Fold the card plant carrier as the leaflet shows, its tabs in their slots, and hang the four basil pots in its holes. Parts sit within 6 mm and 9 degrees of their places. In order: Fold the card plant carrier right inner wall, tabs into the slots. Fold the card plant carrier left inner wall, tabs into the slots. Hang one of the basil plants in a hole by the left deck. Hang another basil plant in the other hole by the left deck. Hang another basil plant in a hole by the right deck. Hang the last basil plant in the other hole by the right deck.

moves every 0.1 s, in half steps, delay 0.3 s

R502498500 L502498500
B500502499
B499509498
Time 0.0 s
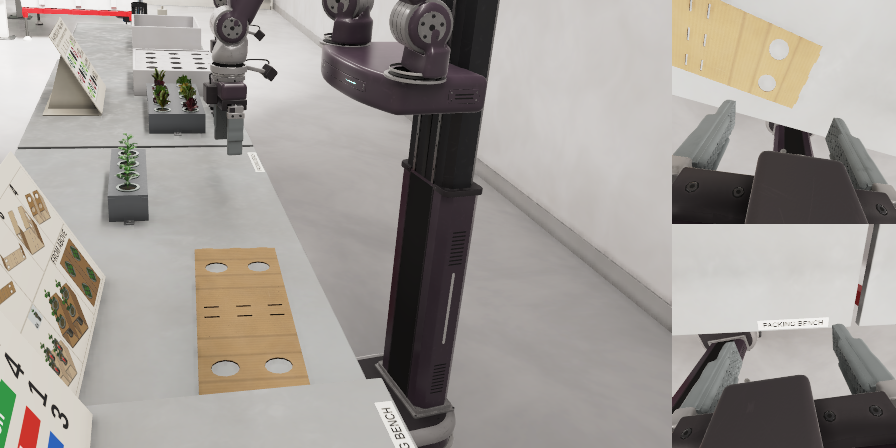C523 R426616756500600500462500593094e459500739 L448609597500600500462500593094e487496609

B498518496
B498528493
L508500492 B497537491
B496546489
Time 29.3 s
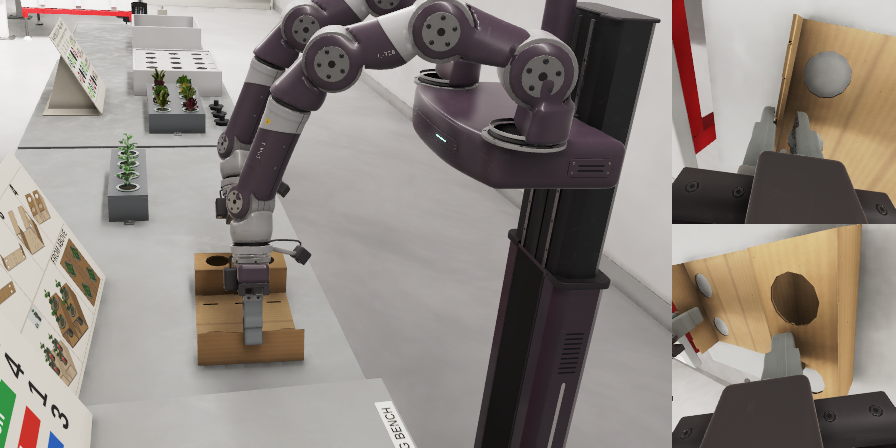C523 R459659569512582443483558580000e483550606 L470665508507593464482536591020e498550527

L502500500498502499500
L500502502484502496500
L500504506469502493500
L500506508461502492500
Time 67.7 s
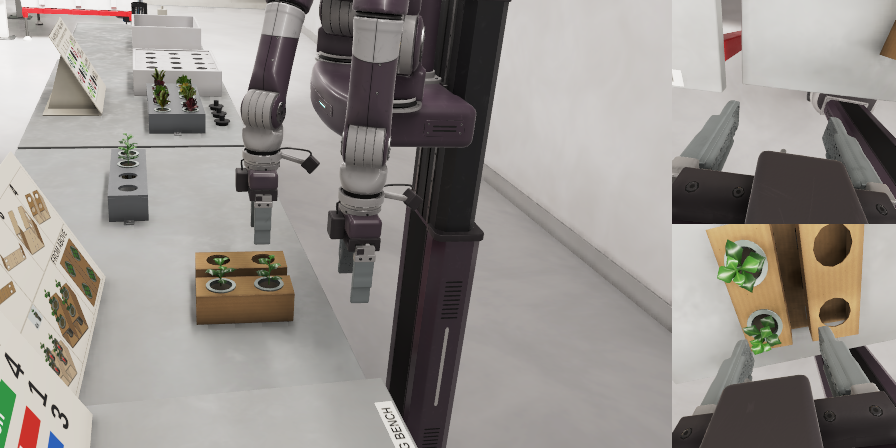C523 R467638558500600499482501598068e481524595 L511635505499600500481500598087e514510522

R436500589502508500500
R436500587500508500500
R434500589500510502500
R434500589502510501500
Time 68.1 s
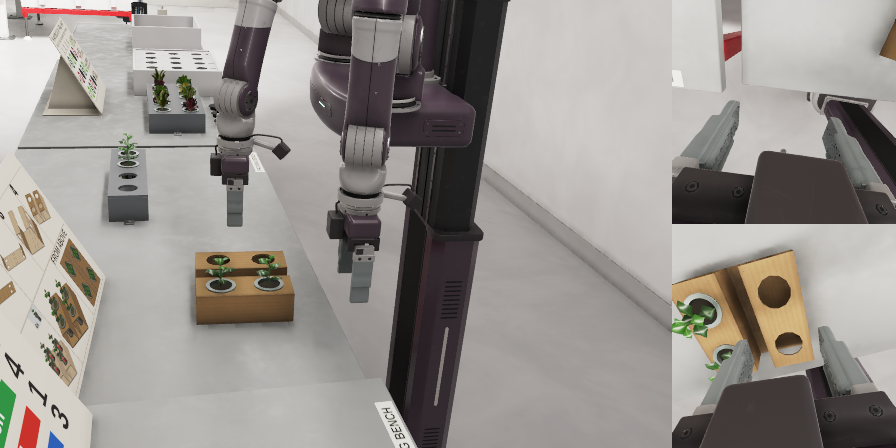C523 R455638573500600499487501599068e471519603 L510635505500600500481500598087e514510522

R434500589502508501500
R436502587500508502500
R434500587500508502500
R434500589502508500500
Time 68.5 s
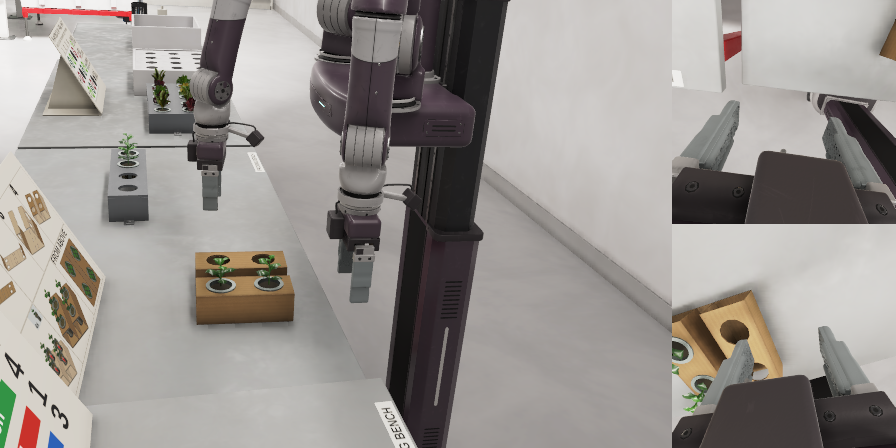C523 R439638593501600499494501600068e460517613 L510635505500600500481500598087e514510522

R434500589502508500500
R434500589502510501500
R434500587500508502500
R434500587500508502500
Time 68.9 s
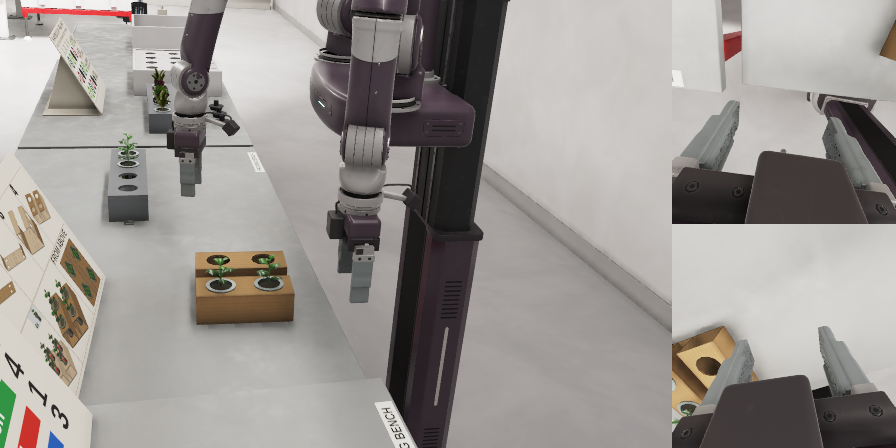C523 R426639611501600499500501600068e450517625 L510635505500600500481500598087e514510522

R434500589502508501500
R434500589502508501500
R434500587500508502500
R436500587500508500500
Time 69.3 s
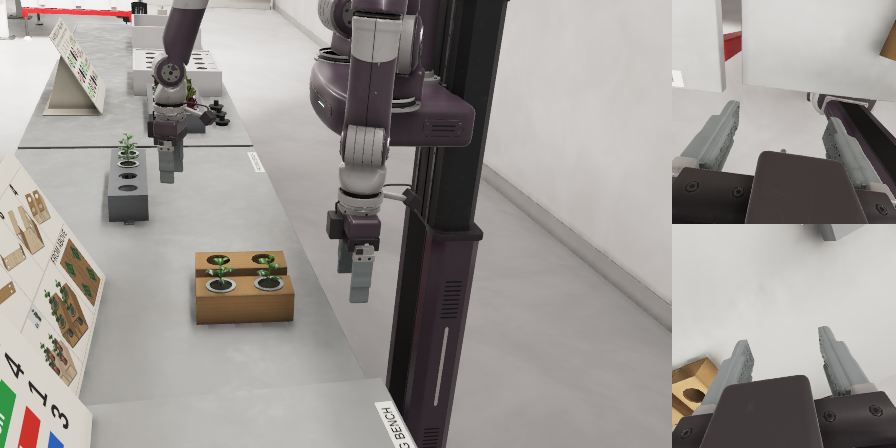C523 R412639628500600499505501600068e442519638 L510635505500600500481500598087e514510522

R434500589502508501500
R434498589502508501500
R434494589
R438492582
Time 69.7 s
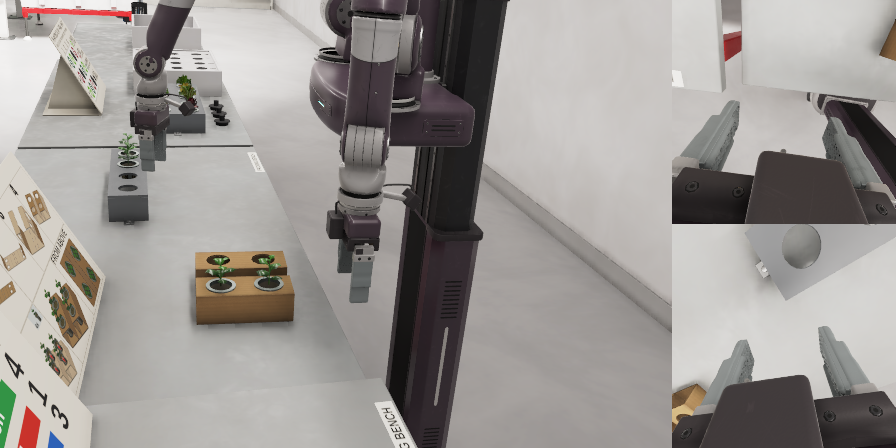C523 R398639646501600499511501599068e435522651 L510635505500600500481500598087e514510522

R462494553
R485496522
hold
hold
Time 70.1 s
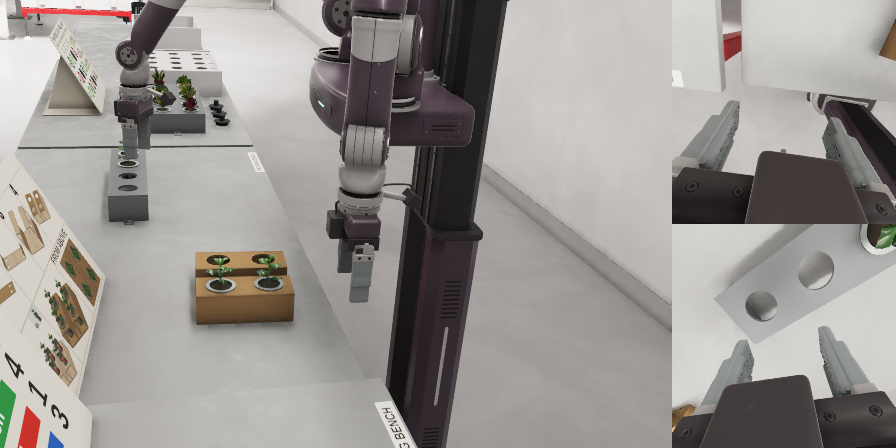C523 R386638661501600499514501599068e431528662 L510635505500600500481500598087e514510522

hold
hold
B501496500
B503485500
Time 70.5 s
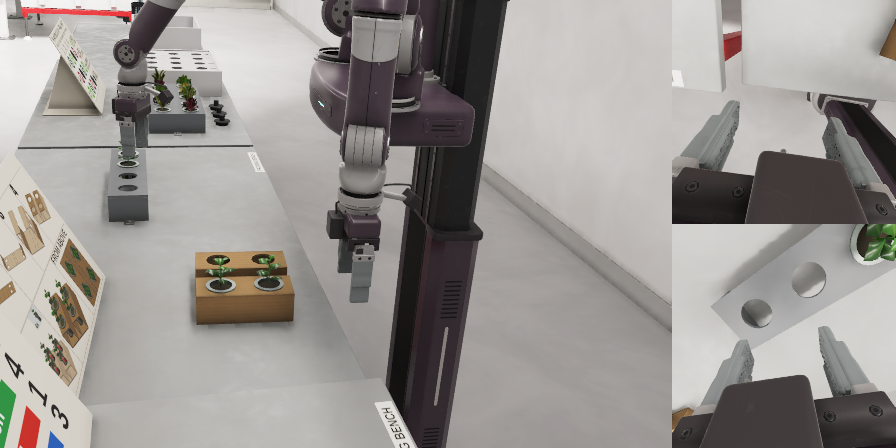C523 R384638664500600500514500599068e430529663 L510635505500600500481500598087e514510522

R501500504 B507469501
B510456501
B512448501
B512445501
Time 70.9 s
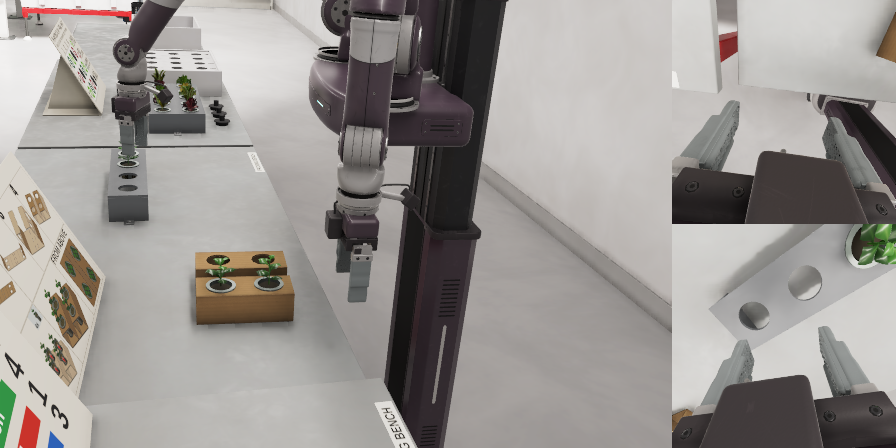C523 R383637666500600501514499599068e429529665 L509635508499600501481499598087e513510524

B511449501
B509457501
B506472501
B503488501
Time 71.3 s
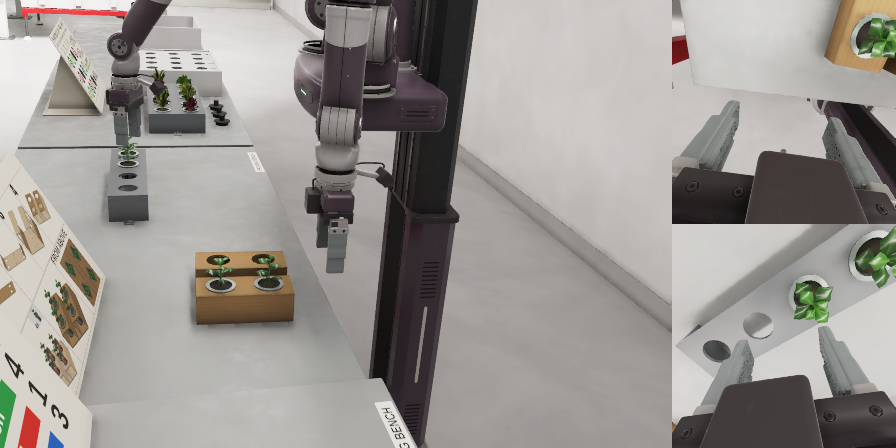C523 R374638686500600500513500599068e421529684 L501634528500600500481500598087e505510543

hold
hold
hold
hold
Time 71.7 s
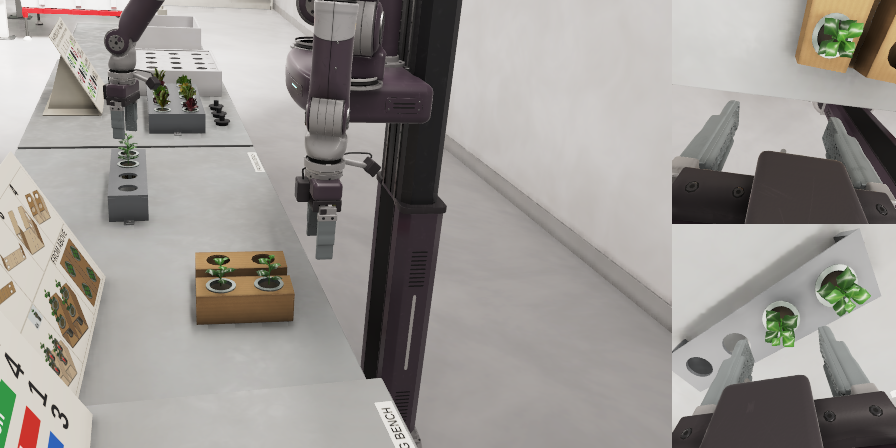C523 R369638697500600499513501599068e416528696 L496634540500600500480500598087e500510555

hold
hold
hold
hold
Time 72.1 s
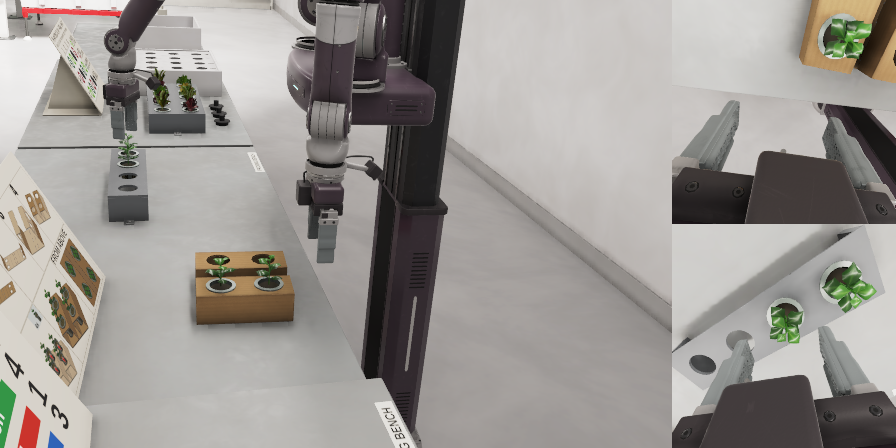C523 R370638696500600500513500599068e416529695 L497635538500600500480500598087e500510554

R506522499500502500500
R506546500500504500500
R508560500
R506558500500502502500
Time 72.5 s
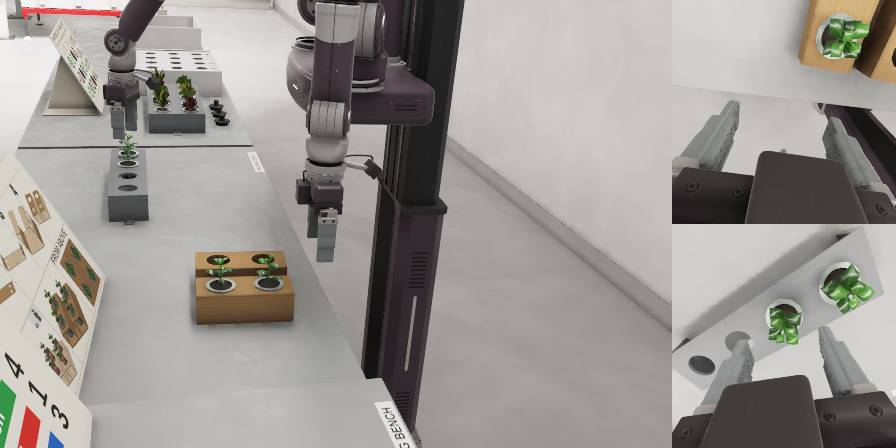C523 R370638696500600500513500599068e416529695 L497635538500600500480500598087e500510554

R506554500500502502500
R504546501
R502532500
R502520501
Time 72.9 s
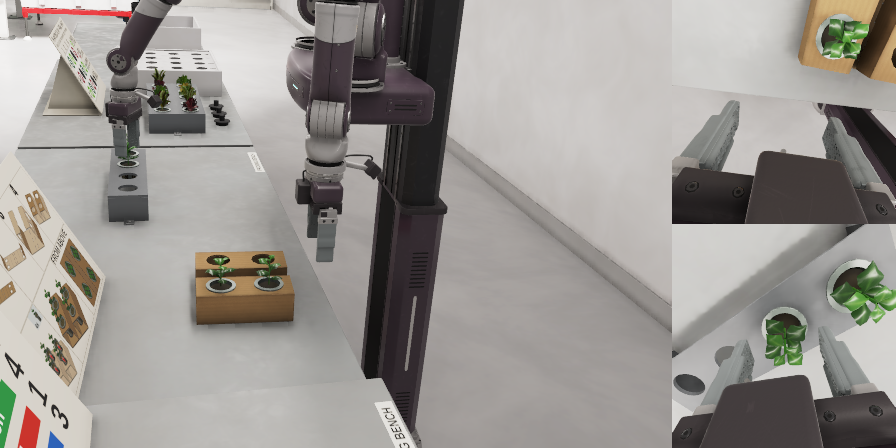C523 R371649696500600500515500599068e414538695 L497635538500600500480500598087e500510554

R500512502
R502510501
hold
hold
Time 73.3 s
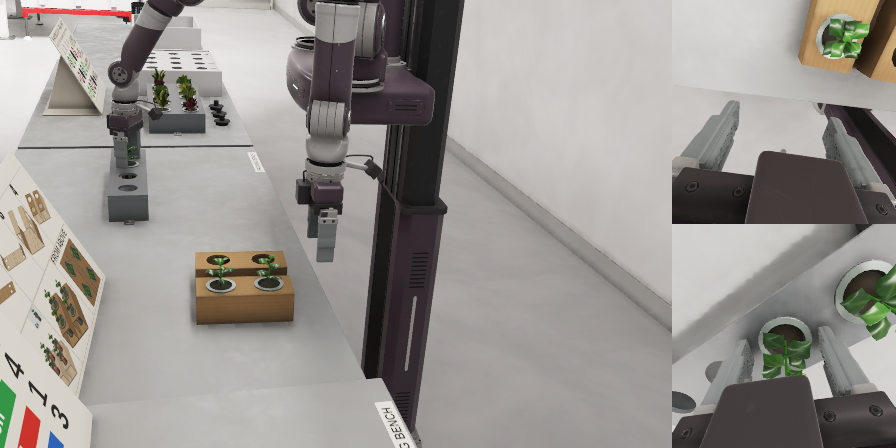C523 R371657696500600500516500599068e413544695 L497635538500600500480500598087e500510554

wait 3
R502498501
hold
hold
R502498501500500500497
hold
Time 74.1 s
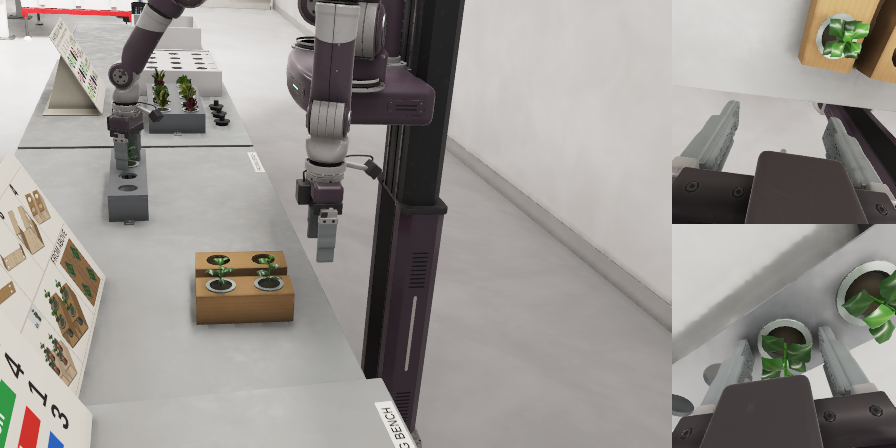C523 R371658696500600500516500599068e413545695 L497635538500600500480500598087e500510554

R500498502500500500497
R500498500500500500497
R500498500500500500497
R502498501500500500497
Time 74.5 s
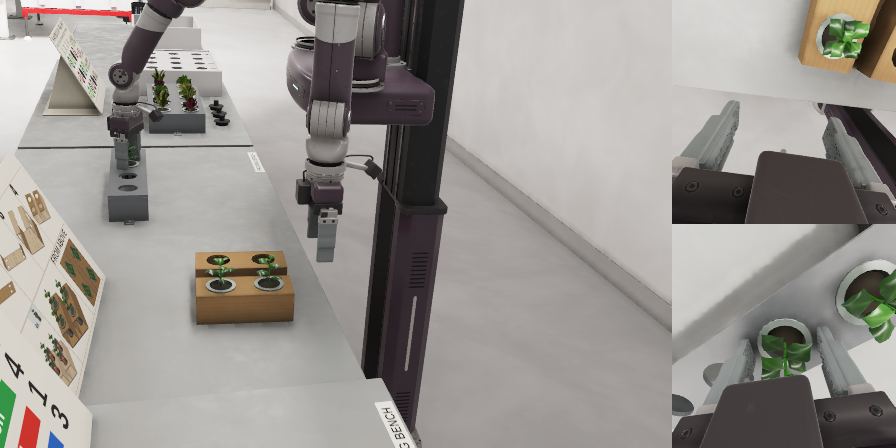C523 R371658696500600500516500599065e413545695 L497635538500600500480500598087e500510554

R502498501500500500497
R502498501500500500497
R500498502500500500497
R500498502500500500497
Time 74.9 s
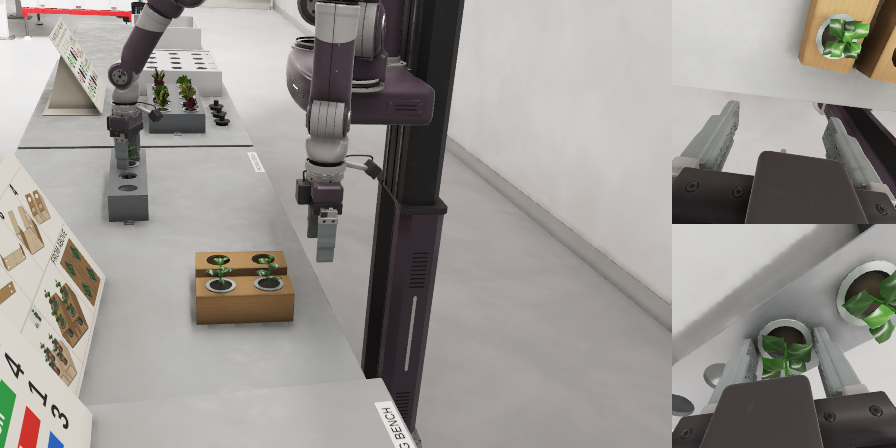C523 R371658696500600500516500599058e413545695 L497635538500600500480500598087e500510554

hold
R502498500500500500497
hold
hold
R500496502
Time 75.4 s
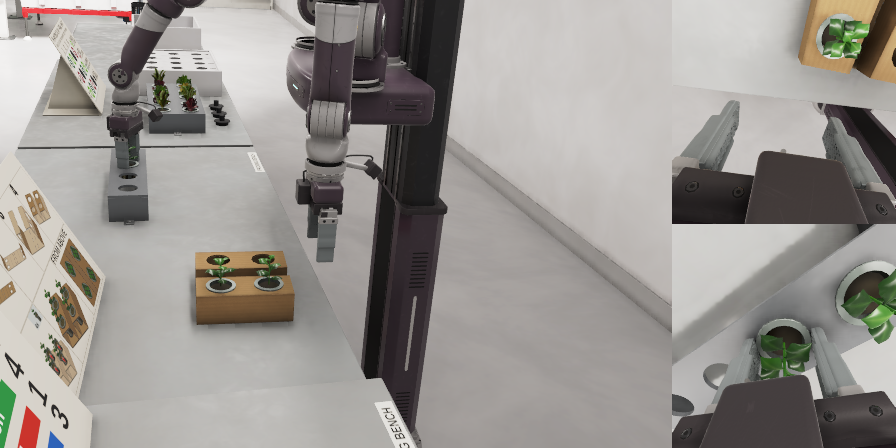C523 R371658696500600500516500599054e413545695 L497635538500600500480500598087e500510554

R500484502
R502468501
R502438501
R503414497
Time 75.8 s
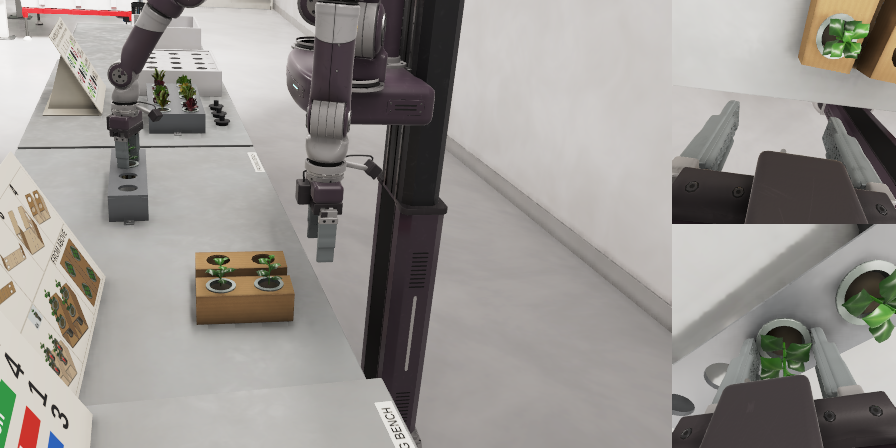C523 R371657696500600500516499599054e413545695 L497635538500600500480500598087e500510554

R515412478
R530428455
R546460430
R556484413
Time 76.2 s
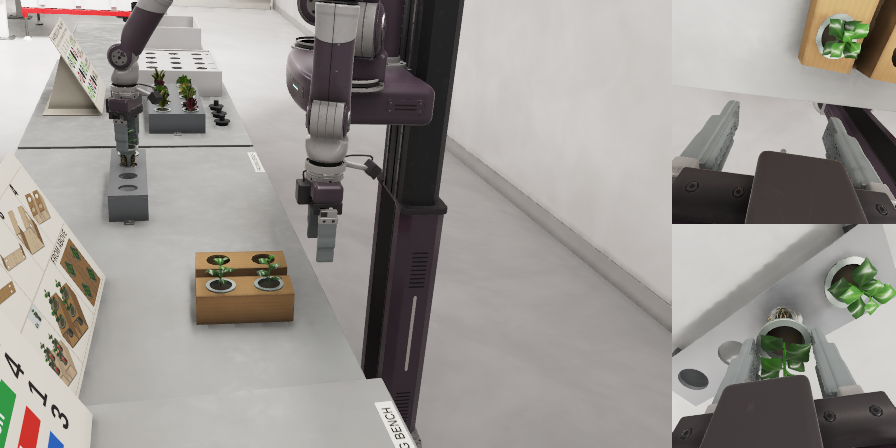C523 R371644695500600500516500599054e415535695 L497635538500600500480500598087e500510554

R562500405
R560502404
R561502406
R562502405
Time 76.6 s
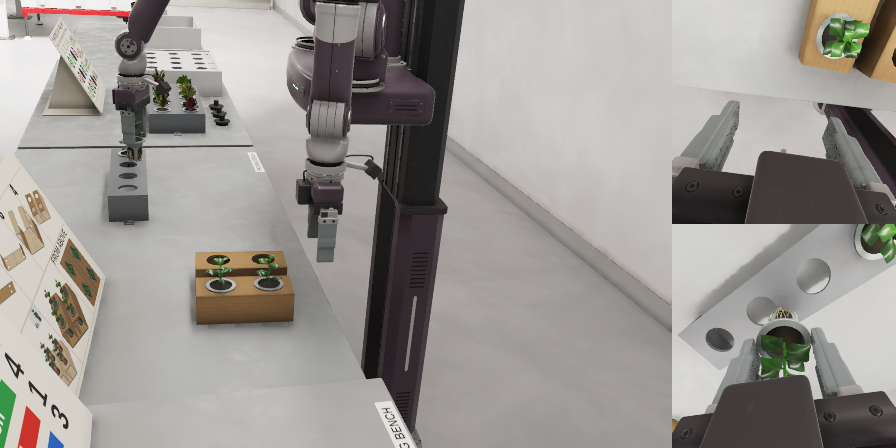C523 R379637682500600501516499599054e419523686 L497635538500600500480500598087e500510554

R562500405498500500500
R562500405
R560500404
R562502404
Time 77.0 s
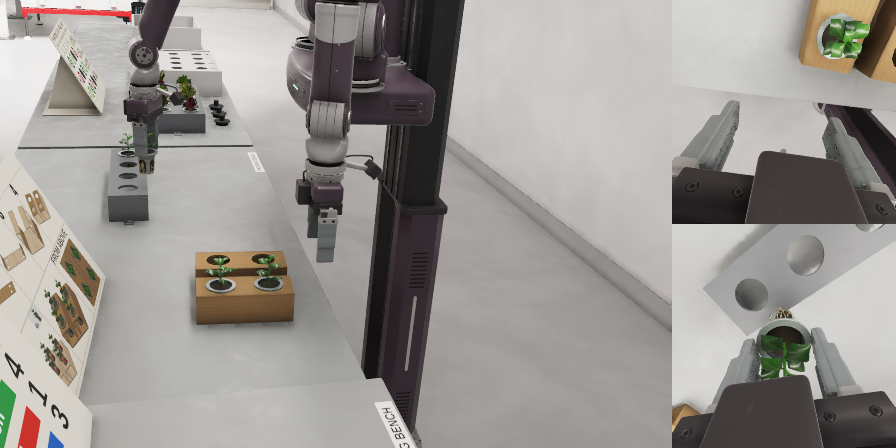C523 R393638660500600501516499599054e425520673 L497635538500600500480500598087e500510554

R561502406
R561502406
R561502406
R562502405
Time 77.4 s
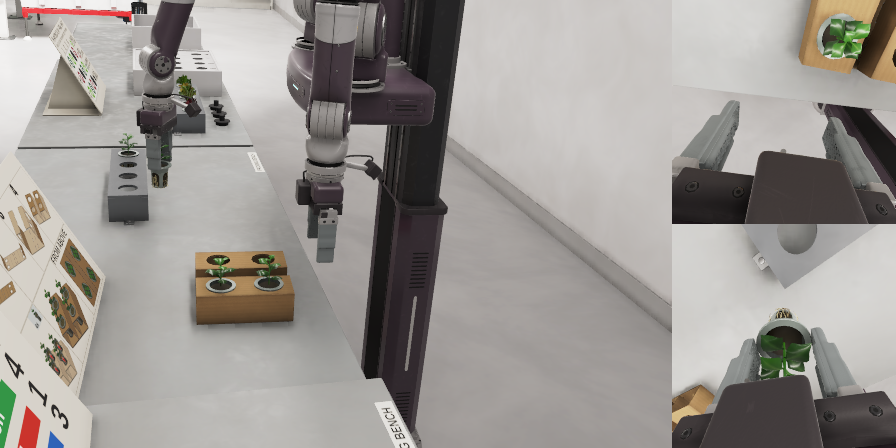C523 R405638640499600501516499599054e432519659 L497635538500600500480500598087e500510554

R562502404
R560500404
R560502404
R561502406
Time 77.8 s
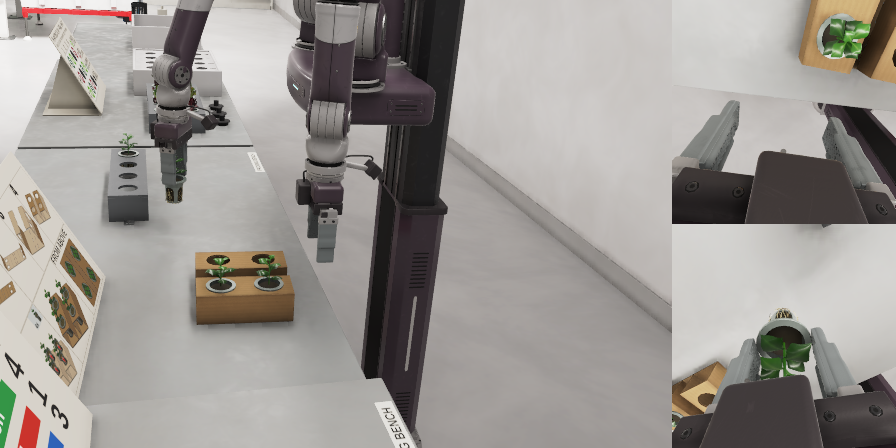C523 R417639620499600501516499599054e441521646 L497635538500600500480500598087e500510554

R562502405
R560500404
R560504404
R561510406
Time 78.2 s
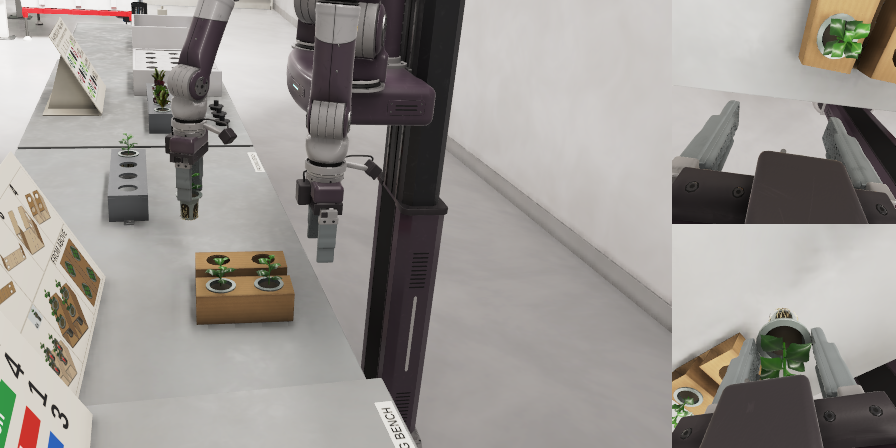C523 R429639600500600501516499599054e450525635 L497635538500600500480500598087e500510555

R561516406
R556518411
R537512445
R515506480
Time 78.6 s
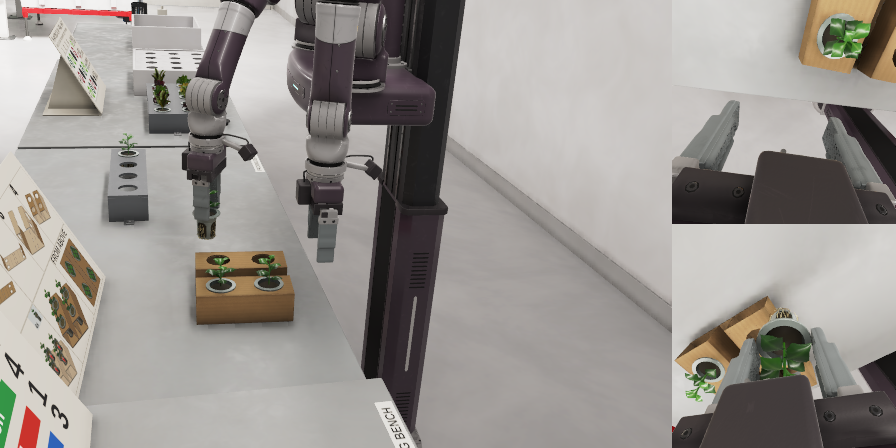C523 R442641580500600501516499599054e459532626 L497635538500600500480500598087e500510555

hold
hold
hold
hold
